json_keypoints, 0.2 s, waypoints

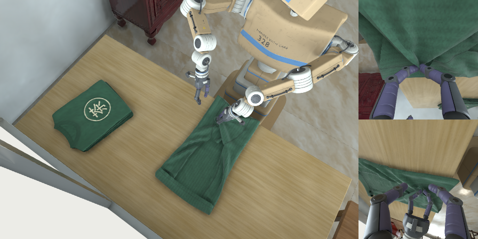R 512 -166 906, 25 28 -93, -97 0 -26, 45, tips 0 -31 146, 0 30 146. L 510 -53 817, 0 -38 -93, 100 0 0, 0, tips 0 9 144, 0 -6 143. Base. Camera 1104 90 2117, -33 -22 -92, -57 82 1
{"right": {"points": [481.9, -199.2, 1017.5, 543.2, -166.0, 914.6, 480.7, -165.8, 897.8], "thumb": [0.0, -31.0, 146.1], "index": [0.0, 30.3, 146.4]}, "left": {"points": [510.0, -7.7, 928.3, 519.7, -52.9, 817.2, 499.7, -52.9, 817.2], "thumb": [0.0, 9.2, 143.9], "index": [0.0, -5.8, 143.4]}, "base": [0.0, 0.0, 0.000]}

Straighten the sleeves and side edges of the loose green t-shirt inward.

{"right": {"points": [483.9, -198.3, 1018.2, 544.4, -164.8, 914.9, 481.5, -164.5, 898.5], "thumb": [0.0, -31.2, 146.1], "index": [0.0, 29.8, 146.4]}, "left": {"points": [510.0, -4.4, 927.7, 520.1, -49.8, 816.7, 499.7, -49.9, 816.7], "thumb": [0.0, -10.1, 133.5], "index": [0.0, 20.2, 127.2]}, "base": [-1.0, 0.0, 0.000]}
